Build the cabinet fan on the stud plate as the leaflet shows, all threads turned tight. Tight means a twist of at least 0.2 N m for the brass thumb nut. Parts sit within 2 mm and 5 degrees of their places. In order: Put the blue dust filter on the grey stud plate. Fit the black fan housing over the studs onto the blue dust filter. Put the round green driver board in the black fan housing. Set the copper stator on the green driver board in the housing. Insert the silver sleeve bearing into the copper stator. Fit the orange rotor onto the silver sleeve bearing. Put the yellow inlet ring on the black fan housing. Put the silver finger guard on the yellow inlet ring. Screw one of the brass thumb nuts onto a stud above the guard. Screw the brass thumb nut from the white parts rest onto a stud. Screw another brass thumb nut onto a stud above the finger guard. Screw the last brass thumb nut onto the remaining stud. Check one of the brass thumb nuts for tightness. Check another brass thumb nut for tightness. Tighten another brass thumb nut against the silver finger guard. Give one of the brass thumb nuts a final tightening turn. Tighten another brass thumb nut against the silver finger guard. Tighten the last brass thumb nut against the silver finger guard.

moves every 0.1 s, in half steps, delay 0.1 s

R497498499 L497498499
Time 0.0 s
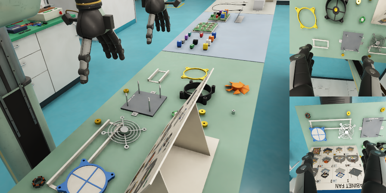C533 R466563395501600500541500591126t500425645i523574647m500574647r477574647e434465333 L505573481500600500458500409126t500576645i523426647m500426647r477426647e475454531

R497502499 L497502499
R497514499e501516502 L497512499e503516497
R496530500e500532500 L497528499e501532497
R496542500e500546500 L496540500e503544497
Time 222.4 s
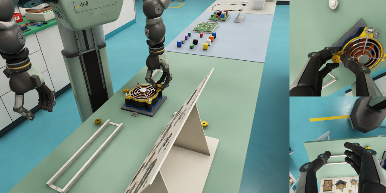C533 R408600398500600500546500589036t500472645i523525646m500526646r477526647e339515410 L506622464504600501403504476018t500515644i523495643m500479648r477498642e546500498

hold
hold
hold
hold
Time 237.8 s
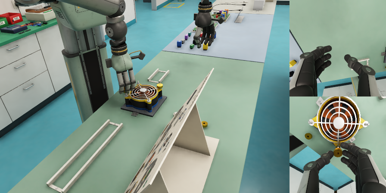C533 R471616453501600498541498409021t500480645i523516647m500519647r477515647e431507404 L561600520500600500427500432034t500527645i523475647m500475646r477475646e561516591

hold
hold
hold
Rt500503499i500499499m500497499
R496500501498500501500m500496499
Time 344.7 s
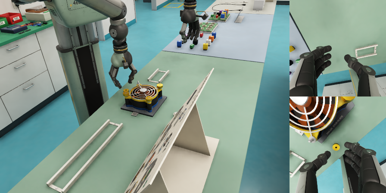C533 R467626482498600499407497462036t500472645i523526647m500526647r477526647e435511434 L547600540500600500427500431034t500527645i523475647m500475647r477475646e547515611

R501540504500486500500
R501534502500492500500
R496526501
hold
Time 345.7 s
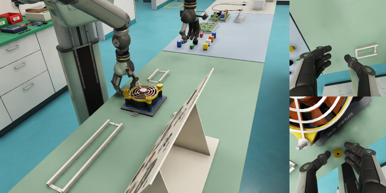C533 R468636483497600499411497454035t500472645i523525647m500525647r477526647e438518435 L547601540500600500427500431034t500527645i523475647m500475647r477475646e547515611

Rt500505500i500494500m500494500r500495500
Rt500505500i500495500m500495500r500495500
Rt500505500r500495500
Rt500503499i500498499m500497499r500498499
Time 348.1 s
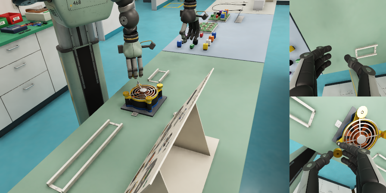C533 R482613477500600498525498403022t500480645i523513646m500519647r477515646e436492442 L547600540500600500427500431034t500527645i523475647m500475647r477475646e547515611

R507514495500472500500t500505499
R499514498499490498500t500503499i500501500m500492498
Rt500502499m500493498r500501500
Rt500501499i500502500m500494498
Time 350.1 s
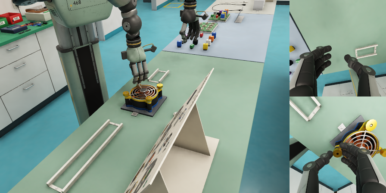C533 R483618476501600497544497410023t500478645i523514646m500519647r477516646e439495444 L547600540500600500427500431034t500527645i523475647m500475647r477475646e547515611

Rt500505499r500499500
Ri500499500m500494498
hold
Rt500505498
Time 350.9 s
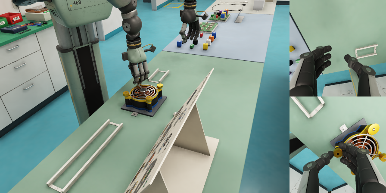C533 R484619476501600498556498417020t500481644i523510645m500519647r477512645e439495445 L547600540500600500427500431034t500527645i523475647m500475647r477475646e546515611

R497504499502462499500i500498499r500498499
R499502498501474497500t500513495m500488496
R499502498499500498500i500499500r500499500
R499502498499526498500t500511496
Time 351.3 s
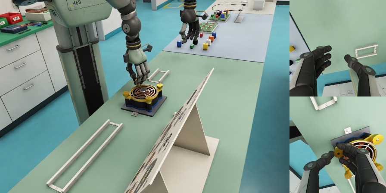C533 R483620476502600499574498432019t500482644i523508644m500519648r477510644e440493446 L547600540500600500427500431034t500527645i523475647m500475647r477475646e547515611

R499500498500564500500i500501501r500501501
R499500498500596500500t500510497m500489497
R500502500499612498500t500509497e500532485
R499502498497614499500i500501500r500501500
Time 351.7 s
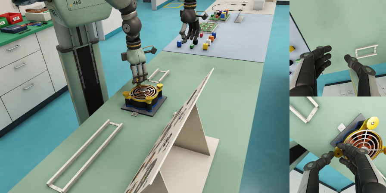C533 R483620476501600498529498404019t500482644i523508645m500519647r477510645e439497443 L547601540500600500427500431034t500527645i523475647m500475647r477475646e547515611

R501500497498614501500t500509497m500491497
R501500497498614501500t500508497i500502500r500502500
R501500497498616501500
R499500498498616501500
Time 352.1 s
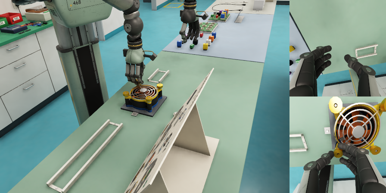C533 R484620476499600497449497414019t500482644i523509645m500519647r477511645e439504440 L547601540500600500427500431034t500527645i523475647m500475647r477475646e547515611

R499500496498616501500t500509496i500499500r500499500e493530483
R499500496500616500500t500510496m500490497
R497500497500616500500m500489497
R497500497500614500500t500510496i500499500r500499500
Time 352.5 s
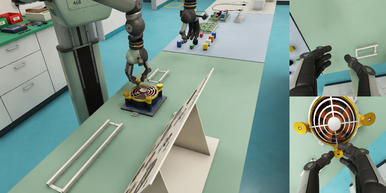C533 R484620476497600500402497483019t500483644i523509645m500519647r477511645e437511436 L547601540500600500427500431034t500527645i523475647m500475647r477475646e547515611

R497500499498612501500
R496500500498614501500e491530489
R496500500500614500500e489512489
R496500500500614500500t500509497e493502494
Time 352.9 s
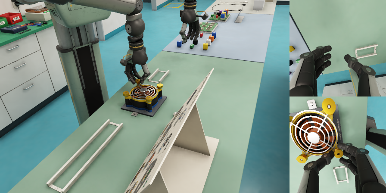C533 R484620476497600502422497562019t500483644i523509645m500520647r477511645e434518432 L547601540500600500427500431034t500527645i523475647m500475647r477475646e547515611

R496500501498614501500
R496500501500612500500e490514491
R496500501500614500500t500508497m500489497e494504496
R496498501498614501500i500501500r500501500
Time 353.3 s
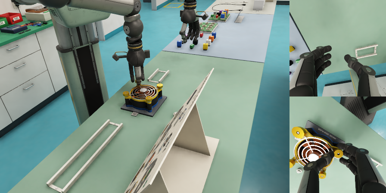C533 R484620475500600504495496600019t500483644i523509645m500520647r477510645e432520430 L547601540500600500427500431034t500527645i523475647m500475647r477475646e547515611

R497500503497612499500
R497500503499614498500t500507498e497506497 Le501498497
R499500503500614500500m500490497e501496497
R499500503500612500500t500509497e503498503 Le502502499
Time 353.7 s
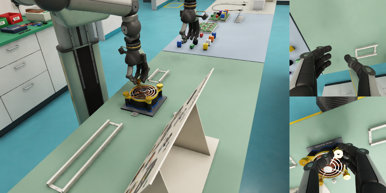C533 R483620476502600502571497570019t500482644i523509645m500519648r477511645e431522429 L547601540500600500427500431034t500527645i523475647m500475647r477475646e546515611

R499500503500612500500i500499500r500499500e504500505
R499500503498614501500
R499500503498612501500e509502505
R500500500499608498500e507492506
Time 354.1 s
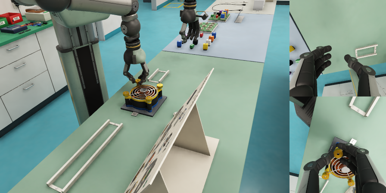C533 R483621476503600500600497493019t500482644i523509645m500519647r477511645e431522430 L547600540500600500427500431034t500527645i523475647m500475647r477475646e546515611

R500500500499570498500 Le501496497
R500498500500528500500t500509497i500501500r500501500
Rt500508497
hold
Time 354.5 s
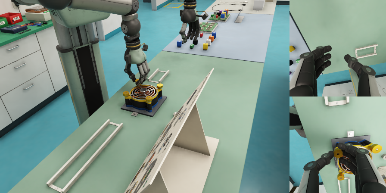C533 R483620476503600499588497453019t500482644i523509645m500519647r477511645e432521430 L547600540500600500427500431034t500527645i523475647m500475647r477475646e546515611

R500500500t500507498m500493498
R500500500499496498500t500503499m500497499
R500500500499490498500t500499500m500501500
R499500498500480500500
R499500498500468500500t500499500i500501500m500501500r500501500
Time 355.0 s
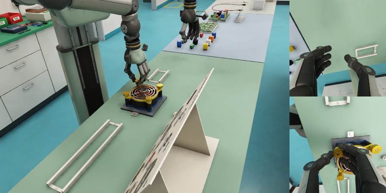C533 R483620476503600498589496455021t500481645i523509645m500519647r477511645e432521430 L547600540500600500427500431034t500527645i523475647m500475647r477475646e547515611

R497498499500438500500i500502500m500501500r500502500
R497498499500406500500t500498500i500504500m500503500r500504500
R497498499502392499500t500495500i500509501m500505500r500508501e501470504
R497498499502390499500t500494499i500511501m500504499r500509501
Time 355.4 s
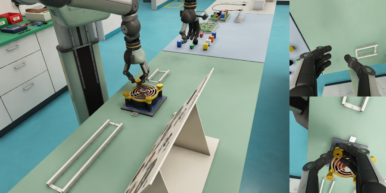C533 R484621476503600500600497499025t500478645i523511645m500521648r477513645e432519430 L547601540500600500427500431034t500527645i523475647m500475647r477475646e547515611

R497498499500388500500t500496500i500509501m500502499
R498500501500386500500t500499500i500506501m500500499r500505501e510472513
R497498499502388499500
R497498499502386499500
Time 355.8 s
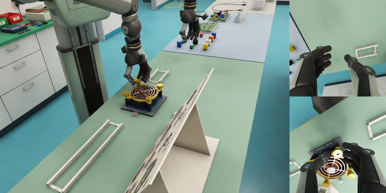C533 R484621476502600502568497573033t500474645i523522646m500524647r477521646e433512432 L547601540500600500427500431034t500527645i523475647m500475647r477475646e547515611

R498498501502388499500e515468522
R498498501502388499500
R500498500500388500500
R498498501499390498500
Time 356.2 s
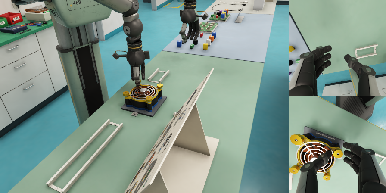C533 R484621476499600504490496599032t500474645i523523646m500524646r477523646e436505436 L547600540500600500427500431034t500527645i523475647m500475647r477475646e546515611

R498498501501388497500e516468530
R497498499502388499500
R498498501500388500500
R498498501500388500500e513486523
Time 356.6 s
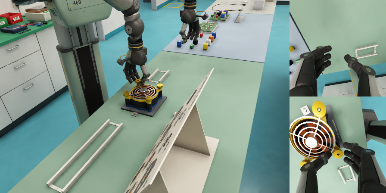C533 R484621476497600502420497559032t500474645i523523646m500524646r477523646e439499442 L547601540500600500427500431034t500527645i523475647m500475647r477475646e547515611

R496498501502388499500e509500511
R496500501502388499500e507504506
R496500501502388499500e505506502
R496498501500386500500e505500507
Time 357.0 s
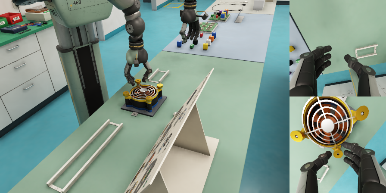C533 R484621476496600499402496481032t500474645i523523646m500524646r477523646e441497445 L547600540500600500427500431034t500527645i523475647m500475647r477475646e547515611

R496498501500390500500e501498502
R496498501502390499500
R497498499502388499500e501496502
R497498499501386497500e501498504
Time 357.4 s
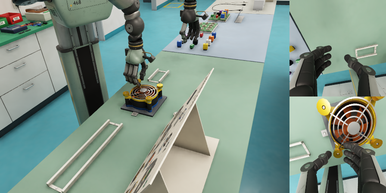C533 R484621476498600497449497414032t500474645i523523646m500524646r477523646e441496446 L547601540500600500427500431034t500527645i523475647m500475647r477475646e546515611

R496500501501388497500e499504498
R496498500500390500500
R496498500500388500500
R496498501502394499500
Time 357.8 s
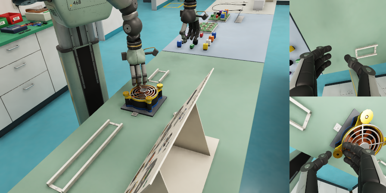C533 R484621476501600497530497405032t500474645i523523646m500524646r477523646e441494447 L547601540500600500427500431034t500527645i523475647m500475647r477475646e547515611

R496498501502430499500
R497498499500472500500
hold
R497500499500500500500
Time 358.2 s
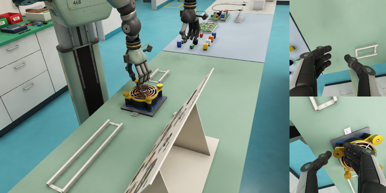C533 R484620476502600498574497433032t500474645i523523646m500524646r477523646e441491449 L547600540500600500427500431034t500527645i523475647m500475647r477475646e547515611

hold
Rt500501500i500499500m500499500r500499500
Rt500504500i500496500m500496500r500496500
Rm500495500
Rt500504500i500496500r500496500
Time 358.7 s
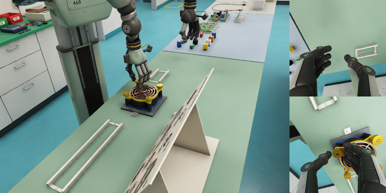C533 R484621476502600498574497433030t500475645i523522646m500523646r477522646e441491449 L547601540500600500427500431034t500527645i523475647m500475647r477475646e547515611

Rt500504500i500496500m500495500r500496500
Rt500504500i500496500m500495500r500496500
Rt500503499i500499500m500499500r500499500
Rt500510496i500497499m500495498r500497499
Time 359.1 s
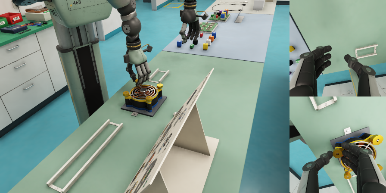C533 R484621476502600498574497433022t500479645i523517646m500519647r477517646e441491449 L547601540500600500427500431034t500527645i523475647m500475647r477475646e547515611

Rt500518492i500493497m500491496r500493497
Rt500519492i500492497m500489496r500492497
R499498498499502498500t500519493i500493498m500487496r500493498
R501496497499518498500t500517493m500486496
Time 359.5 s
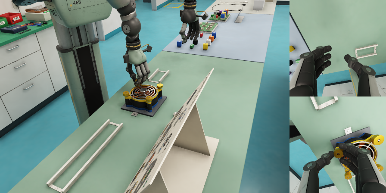C533 R483621476502600498574497433019t500483644i523510644m500520647r477510644e441491449 L547600540500600500427500431034t500527645i523475647m500475647r477475646e547515611

R501496497500538500500t500517493i500497499m500485495r500497499
R503498497500570500500t500516494m500484495
R503498497500598500500t500514494i500500501m500485495r500500501
R501498497497612499500t500513495i500501501m500486496r500501501
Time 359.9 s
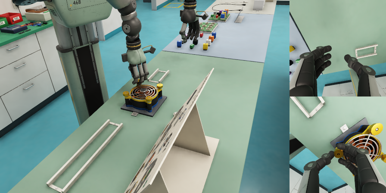C533 R483621477501600497544497410019t500483644i523507643m500520647r477507643e441493447 L547600540500600500427500431034t500527645i523475647m500475647r477475646e547515611

R501498497498614501500t500512495i500502501r500502501
R500498496498612501500t500511496m500487496
R500498496498612501500t500510497i500502501r500502501
R500498496497614499500t500509497m500488497
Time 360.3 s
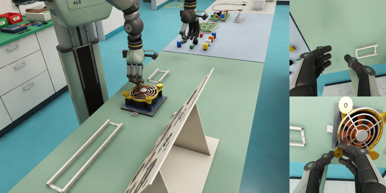C533 R484621477498600497464496407019t500483644i523509644m500520647r477509644e440500443 L547601540500600500427500431034t500527645i523475647m500475647r477475646e547515611

R499498496499614498500i500502501r500502501e493530481
R499498496500612500500t500508497m500489497
R499500496498612501500t500507497i500502500r500502500
R497500497498614501500m500490496
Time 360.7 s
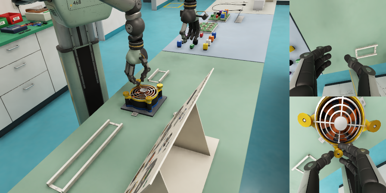C533 R484621476497600499407497464020t500482645i523510645m500520647r477510645e438507438 L547601540500600500427500431034t500527645i523475647m500475647r477475646e547515611

R497498497500612500500t500506498m500490497
R497498497500610500500t500508497
R497500497498612501500t500510496i500499500m500489496r500499500e490528487
R496500500498610501500m500488496
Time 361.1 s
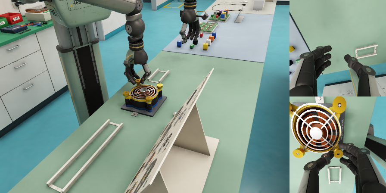C533 R484621476497600502411496545020t500482644i523511645m500520647r477511645e435515433 L547601540500600500427500431034t500527645i523475647m500475647r477475646e547515611

R496498500498612501500t500511497i500498500m500487496r500498500
R496498500500610500500e490510491
R496500500500608500500e494502496
R496498501498610501500t500509497m500489497
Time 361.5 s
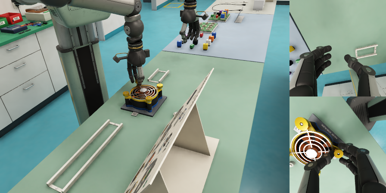C533 R484621475499600504474496596019t500483645i523510645m500520647r477510645e433519431 L547601540500600500427500431034t500527645i523475647m500475647r477475646e546515611

R497498503498610501500t500506497i500501500m500490496r500501500e496506495
R497500503500612500500t500505498i500502501m500491497r500502501e496500495
R497500503499612498500t500504499i500503501r500503501
R497498503500610500500t500505498m500490497e497510497
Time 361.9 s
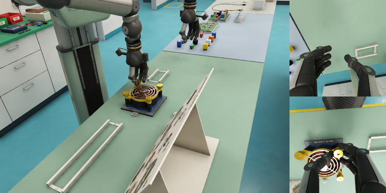C533 R484621476501600503553497585020t500482645i523511645m500520647r477511645e431520430 L547600540500600500427500431034t500527645i523475647m500475647r477475646e546515611

R498500501500610500500t500506498i500501500r500501500e503498503 Le501500497
R499498503498610501500t500507498e505502502
R499498503498614501500t500508497e509494507
R498500501500612500500t500509497i500499500r500499500
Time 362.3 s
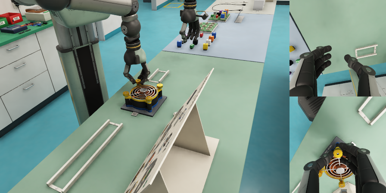C533 R483621476503600501598497518020t500481645i523512645m500519647r477512645e431521430 L547600540500600500427500431034t500527645i523475647m500475647r477475646e546515611

R498500501499604498500e503514503 Le501496497
R498500501499568498500
R500498500500526500500
R500498500500506500500
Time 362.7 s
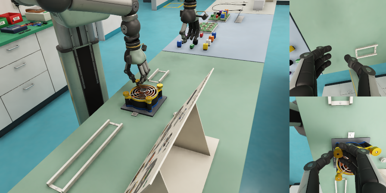C533 R483621476503600499591497458020t500481645i523511645m500519647r477511645e432523430 L547601540500600500427500431034t500527645i523475647m500475647r477475646e546515611

hold
hold
R500500500500494500500t500506498m500493498
R500500500500490500500t500502499m500497499
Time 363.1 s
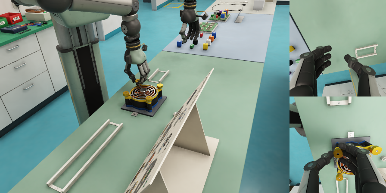C533 R483621476503600499590497457020t500481645i523511645m500519647r477511645e432523430 L547600540500600500427500431034t500527645i523475647m500475647r477475646e546515611

R500498500500480500500t500499500m500501500
R498498501500466500500i500501500r500501500
R497500499499434498500i500502500m500501500r500502500
R497500497501406497500t500499500m500502500e498476501
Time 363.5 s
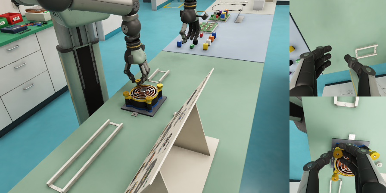C533 R484621476503600499597497476023t500479645i523511645m500520647r477511645e432522430 L547601540500600500427500431034t500527645i523475647m500475647r477475646e546515611

R497498497502392499500t500497500i500504500m500503500r500504500
R497498499500390500500t500494500i500508501m500506500r500508501
R498498501500388500500i500509501m500504500r500509501e508472510
R500498500502386499500t500498500i500508501m500502500r500508501
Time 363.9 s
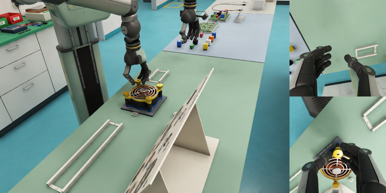C533 R484621476503600502585497553030t500476645i523517646m500524647r477517646e432517430 L547600540500600500427500431034t500527645i523475647m500475647r477475646e546515611

R499498498502386499500m500499500
R497500499500388500500e514470518
R496498500500390500500
R498498501500388500500
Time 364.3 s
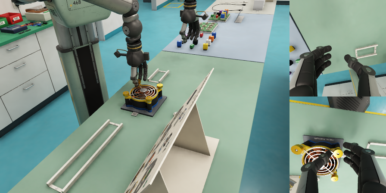C533 R484621476500600503517497599032t500474645i523523646m500524647r477523646e434511433 L547601540500600500427500431034t500527645i523475647m500475647r477475646e546514611

R498498501502390499500e516468524
R498498501502390499500
R498498501502388499500
R498500501500390500500
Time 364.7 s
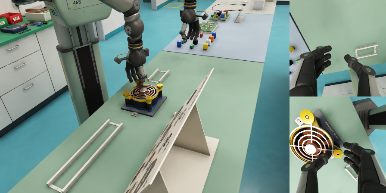C533 R484621476498600503439496579032t500474645i523523646m500524647r477523646e437504438 L547600540500600500427500431034t500527645i523475647m500475647r477475646e546514611

R498498501500388500500e519466536
R498498501502390499500
R496498501502388499500e509486518
R496498501501390497500e504502505
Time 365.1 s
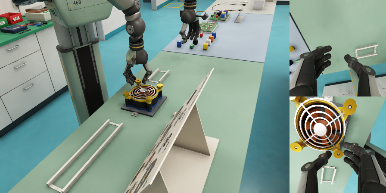C533 R484621476496600500400496508032t500474645i523523646m500524647r477523646e441497445 L547601540500600500427500431034t500527645i523475647m500475647r477475646e546514611

R497498499502390499500e504500505
R497498499500388500500e503504503
R496498501500390500500
R494500502502388499500e501500502
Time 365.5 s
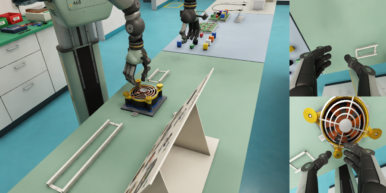C533 R484621476497600498427496432032t500474645i523523646m500524647r477523646e441497446 L547601540500600500427500431034t500527645i523475647m500475647r477475646e547514611

R496498501502388499500
R496500501502390499500e499500498
R497498499499388498500
R496498500502390499500
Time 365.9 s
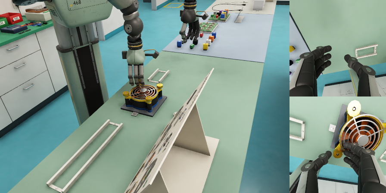C533 R484621476500600497501497400031t500474645i523523646m500524647r477523646e441495446 L547600540500600500427500431034t500527645i523475647m500475647r477475646e546514611

R496498500502388499500
R496498501502396499500
R497498499500434500500
hold
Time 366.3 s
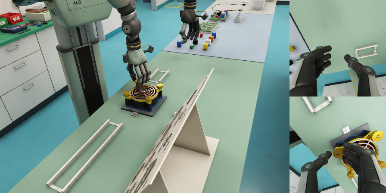C533 R484621476502600498571497429031t500474645i523523646m500524647r477523646e442490450 L547601540500600500427500431034t500527645i523475647m500475647r477475646e546514611

hold
hold
Rt500505499i500497500m500496499r500497500
Rt500506499i500495500m500494499r500495500
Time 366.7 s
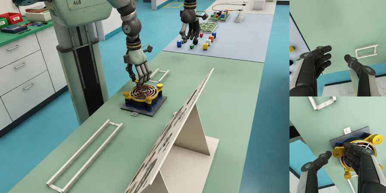C533 R484621476502600498573497432031t500474645i523523646m500524647r477523647e442490451 L547601540500600500427500431034t500527645i523475647m500475647r477475646e546514611

Rt500506500m500494500
Rt500502500i500495500m500495500r500495500
Ri500500501m500501500r500499500
Rt500508497i500497499m500497499r500497499
